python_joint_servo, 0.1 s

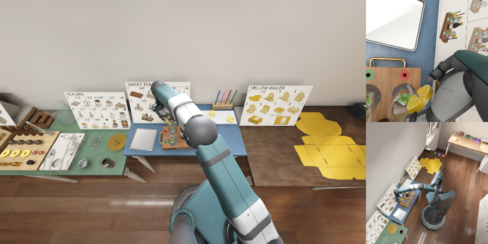R joints -74 60 52 69 -24, 226 593 139, 8 -61 -79, -12 78 -61, 41, tips 15 8 125, 15 85 126, 6 43 72. Torso joints 674. Base. Head 44 57. Camera -10 222 792, 38 38 -84, 70 -71 0
arm.servo_j([-1.298, 1.054, 0.905, 1.197, -0.415])
arm.gripper.move(0.041)
arm.move_thumb(0.015, 0.008, 0.125)
arm.move_index(0.015, 0.085, 0.126)
arm.move_middle(0.006, 0.043, 0.072)
torso.move(0.674)
base.move(0.000, 0.000, 0.000)
head.move(0.775, 1.003)

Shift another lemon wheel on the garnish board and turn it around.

arm.servo_j([-1.298, 1.054, 0.896, 1.205, -0.415])
arm.gripper.move(0.042)
arm.move_index(0.015, 0.086, 0.126)
arm.move_middle(0.006, 0.043, 0.073)
